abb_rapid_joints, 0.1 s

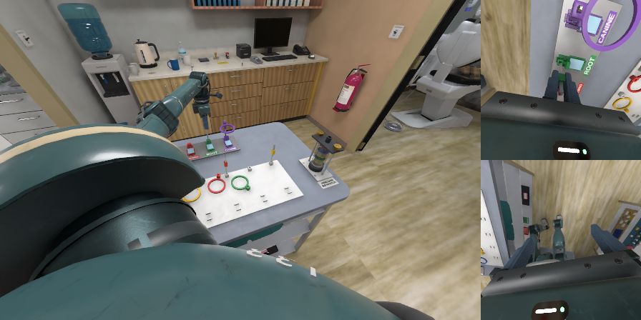R joints 134 56 -105 118 -59 98 -119, 351 -224 359, 0 0 -100, 0 -100 0, 110. L joints 57 61 -33 38 -122 95 -56, 434 671 120, -1 1 -100, -41 -91 0, 12. Torso joints 433. Base. Head 46 44. Camera 86 60 545, 50 52 -69, 72 -69 0
T_ROB_R: MoveAbsJ [133.5,55.6,-105.3,117.5,-59.0,97.9,-119.2], vmax, fine, tool0;
T_ROB_R: g_MoveTo 110.0;
T_ROB_L: MoveAbsJ [57.1,61.4,-32.5,38.3,-121.8,94.8,-56.5], vmax, fine, tool0;
T_ROB_L: g_MoveTo 11.7;
Set_torso [432.7];
Set_base [0.0,0.0,0.0];
Set_head [46.5,44.0];

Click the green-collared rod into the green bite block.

T_ROB_L: MoveAbsJ [56.7,61.3,-32.3,37.4,-121.3,94.0,-57.2], vmax, fine, tool0;
T_ROB_L: g_MoveTo 0.0;
Set_base [-0.1,0.0,0.0];
